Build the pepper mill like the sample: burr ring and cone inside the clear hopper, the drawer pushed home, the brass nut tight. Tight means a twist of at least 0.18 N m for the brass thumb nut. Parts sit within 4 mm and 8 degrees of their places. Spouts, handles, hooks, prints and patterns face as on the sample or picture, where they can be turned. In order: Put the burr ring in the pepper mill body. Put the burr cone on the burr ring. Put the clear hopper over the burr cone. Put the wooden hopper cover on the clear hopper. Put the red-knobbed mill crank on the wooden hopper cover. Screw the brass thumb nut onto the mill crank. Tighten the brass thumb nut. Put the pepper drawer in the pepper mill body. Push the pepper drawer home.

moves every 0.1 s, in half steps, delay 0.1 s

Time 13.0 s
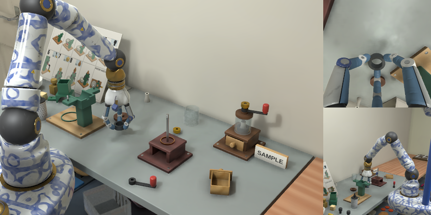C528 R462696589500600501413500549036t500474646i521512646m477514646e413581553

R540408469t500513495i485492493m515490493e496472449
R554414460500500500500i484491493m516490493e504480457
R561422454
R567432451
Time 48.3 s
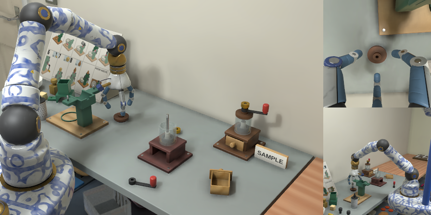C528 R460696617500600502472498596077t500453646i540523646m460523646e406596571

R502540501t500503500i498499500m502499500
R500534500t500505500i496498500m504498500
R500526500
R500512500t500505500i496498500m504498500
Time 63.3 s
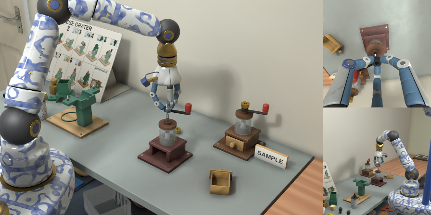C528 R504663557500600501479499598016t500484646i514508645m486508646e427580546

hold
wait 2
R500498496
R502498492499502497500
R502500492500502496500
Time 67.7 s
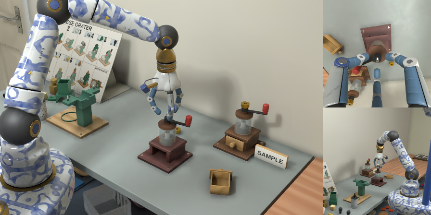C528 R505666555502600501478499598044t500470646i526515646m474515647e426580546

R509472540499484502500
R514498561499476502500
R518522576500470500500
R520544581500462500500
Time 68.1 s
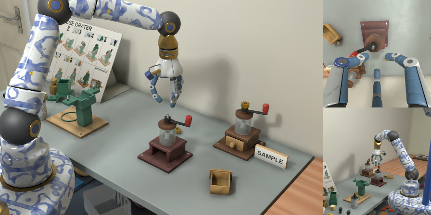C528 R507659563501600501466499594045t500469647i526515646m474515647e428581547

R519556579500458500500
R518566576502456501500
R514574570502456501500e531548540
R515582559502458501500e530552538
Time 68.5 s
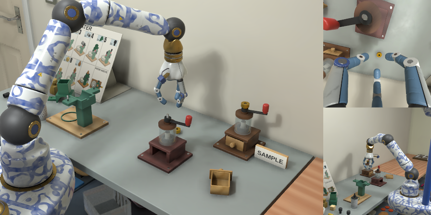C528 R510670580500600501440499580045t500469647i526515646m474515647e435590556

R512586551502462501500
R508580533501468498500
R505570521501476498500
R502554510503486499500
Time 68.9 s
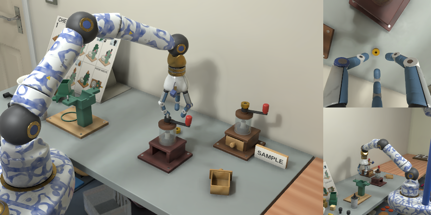C528 R513688591499600501420499560045t500469647i526515646m474515647e442601563

R501536503503494499500
R500518500
R500506500500498500500
R500500500
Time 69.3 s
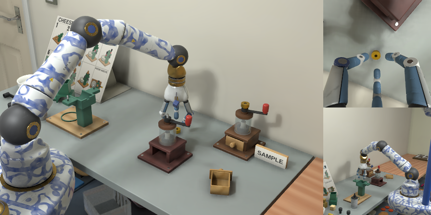C528 R514696593499600502416498555045t500469647i526515646m474515647e444604564

hold
hold
hold
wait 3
R500510500
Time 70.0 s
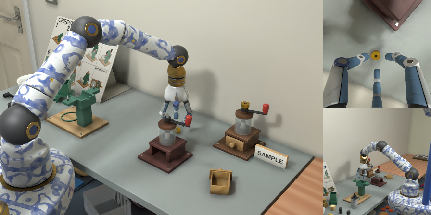C528 R514696593499600502416498554045t500469647i526515646m474515647e444604564

R503524499
R504534500498502499500
R504536500t500503500i498499500m502499500
R503530499t500505500i496498500m504498500
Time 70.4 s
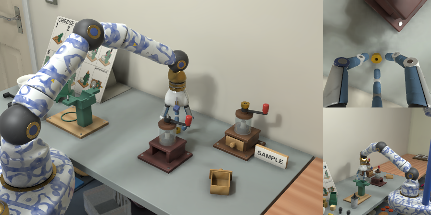C528 R514702593499600501416499555045t500470647i526515646m474515647e445606565

R501524498t500505500m504498500
Rt500505500i496498500m504498500e498508508
R500504500t500505500i496498500m504498500
R500500500t500505500i496498500m504498500
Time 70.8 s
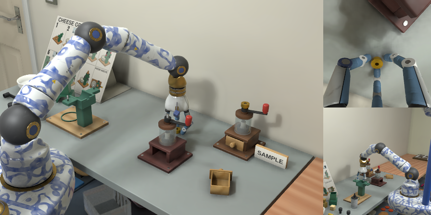C528 R514706593500600501416499555034t500476647i522513646m478513647e446609566

Rt500505500i496498500m504498500
Rt500505500i496497500m504497500
Rt500505500i496497500m505497500
Rt500503499i497498499m503498499
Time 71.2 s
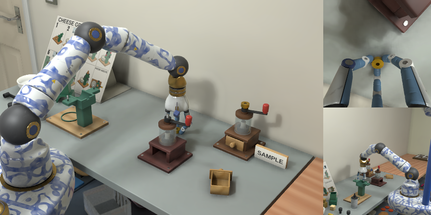C528 R514706593500600501416499555025t500481647i518511647m482511647e446609566

Rt500508496i490494495m510494494
Rt500513493i483490490m517490490
Rt500515492i481489489m519489489
R500496500
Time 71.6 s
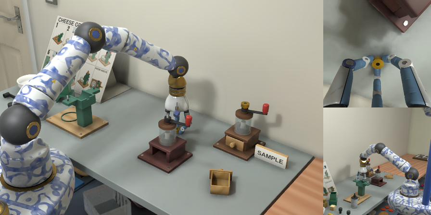C528 R514706593500600501416499555022t500483646i517510646m483510646e446609566

R500482500500498500500t500509496i487492494m513493494
R500464500500496500500i487492493
R499440497500488500500
R497422492500480500500t500510495m514493493
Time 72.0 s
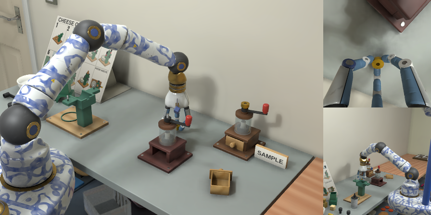C528 R514701593500600501415499553022t500483646i517510646m483510646e445607566

R495410479500470500500t500512494i485490491m516492491
R493404470500464500500t500513494i483489490m517491491
R490406457499460502500t500514493i482489489m518490490e479448461
R488412447499458502500e478448455
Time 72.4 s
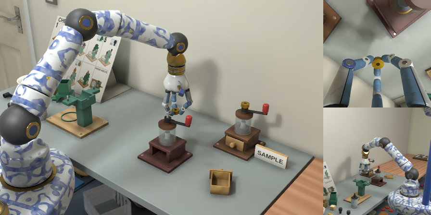C528 R513681588500600501405500532021t500483646i517510646m483510646e442597559

R486420435502456501500e475446447
R482428424500456500500e473446442
R479442418499458502500e474450440
R479454413499462502500e478454433
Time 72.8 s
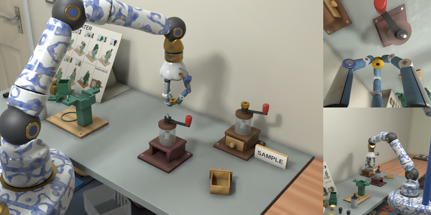C528 R509665573500600502400500500021t500483646i517510646m483510646e436585548

R482476419499470502500e490462426
R485494432499478502500e503470419
R490510457499486502500e509482437
R495516479e509494464
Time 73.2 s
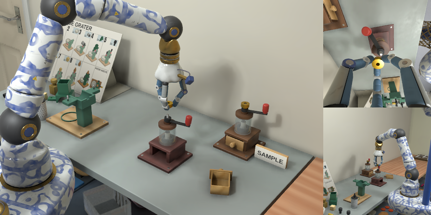C528 R506661557499600502402500479021t500483646i517510646m483510646e433576532

R496512494500498500500t500511494i484491491m515492492
Rt500509496i487493493m512494494
R500500500
hold
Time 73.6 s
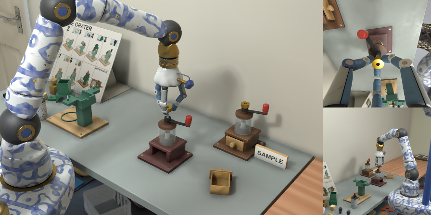C528 R505663555500600502403500477022t500483646i517510646m483510646e434575527

hold
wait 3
R500502500
R501506498498500499500
R501508498
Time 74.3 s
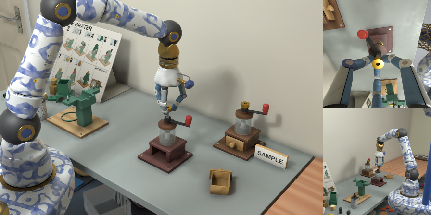C528 R505663555500600501403500477022t500482646i517510646m483510646e435576527

R500508500
R500510500
R500510500
R500508500
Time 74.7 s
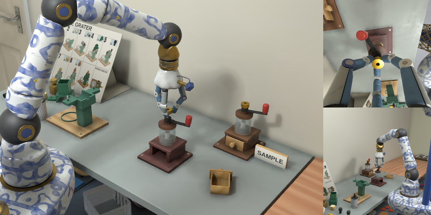C528 R505665555500600501403500477022t500482646i517510646m483510646e435576527

R500508500
R500508500
R500510500
hold
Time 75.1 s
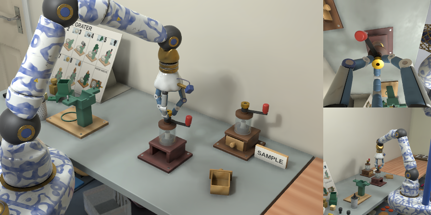C528 R505667555500600501403500477022t500483646i517510646m483510646e436576528

R500498500t500511495i486491492m515494493
Ri485490492m516493493
hold
hold
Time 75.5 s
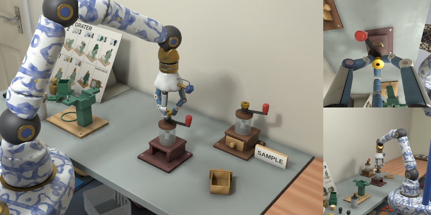C528 R505667555500600501403500477022t500483646i517510646m483510646e436576528

Ri484491492
hold
R501500498500506500500i485491492m515493493
R501500498500530500500t500512495i484490492m516493492
R501500498500558500500t500512494i483490491m516492491
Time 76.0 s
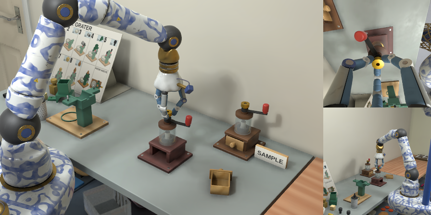C528 R505667555500600501402500481022t500483646i517510646m483510646e436576528

R501500498497584501500t500513494i482490490m517491491
R500500500497600501500t500515493i479488488m519489489
R500500500500606500500t500516491i477487486m522488487
R500500500500606500500t500517491i476486485m522488486
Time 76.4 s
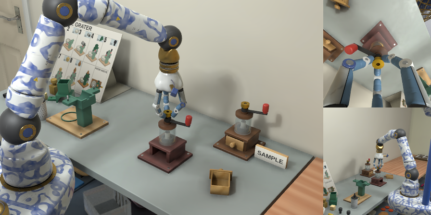C528 R505667555500600500410500544021t500483646i518510646m484510646e435577530

R500500500500606500500i476487485m522488487
R499498502498608499500
R501498503498608499500
R501498503500608500500
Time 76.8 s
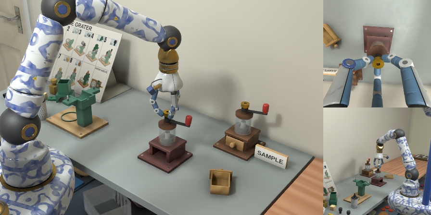C528 R505668555500600500468500595021t500483646i518510646m485510646e433577532

R501498503500608500500
R501498503500606500500
R503498504501606498500e490506524
R503498504501608498500
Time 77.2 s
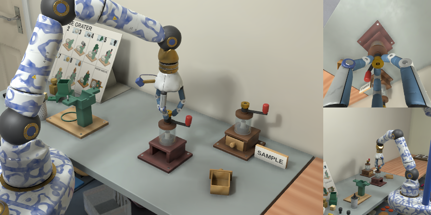C528 R505668555499600500546500589021t500482646i518509646m485509646e432578536

R503496504501606498500t501518490i474489485m520489488
R504496502501608498500
R505496503500608500500
R505496503500608500500
